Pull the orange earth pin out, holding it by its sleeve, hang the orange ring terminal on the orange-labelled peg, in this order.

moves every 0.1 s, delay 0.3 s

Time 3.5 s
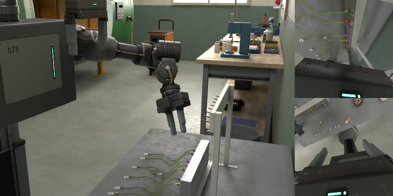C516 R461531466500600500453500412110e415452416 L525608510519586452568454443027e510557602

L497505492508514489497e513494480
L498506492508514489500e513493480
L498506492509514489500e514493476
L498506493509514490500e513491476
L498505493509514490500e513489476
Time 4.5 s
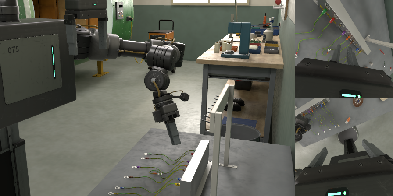C516 R461531466500600500453500412110e415452416 L523613502531589467513462408021e523550580

L502505494511513490500e510480465
L502505494512513490500e510479462
L502505494512513491500e507479461
L503504494511512492500e505480464
L505505495510511492500e503483467
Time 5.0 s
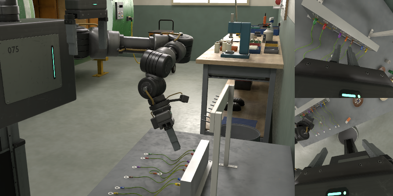C516 R461531466500600500453500412110e415451416 L523616499540588476486480403021e529541563

L505504495508509494500e502488474
L505504495507506496500e501492478
L504503496504504498500e501496488
hold
hold
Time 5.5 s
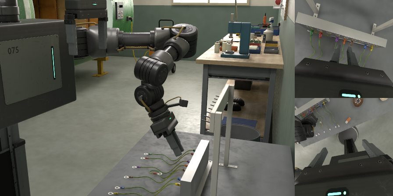C516 R461531466500600500453500412110e415452417 L525619496546587483468498405021e530534549

L499500501500500500500
hold
L500501500
L502503499e501498499
L504507498e501499499
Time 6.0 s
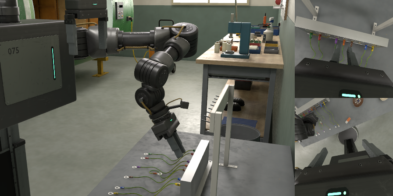C516 R461531466500600500453500412110e415452417 L526619496547587483466500406021e530533547

L507512497e501501500
L509517497e500502501
L509517497e501502500
L508514497e500503501
L505510498e499506503
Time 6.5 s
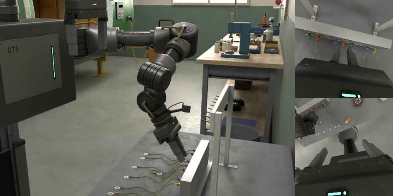C516 R461531466500600500453500412110e415452416 L528623495547587483466500406021e530533547

L503505499
L501502500
hold
hold
L500500500500500500479
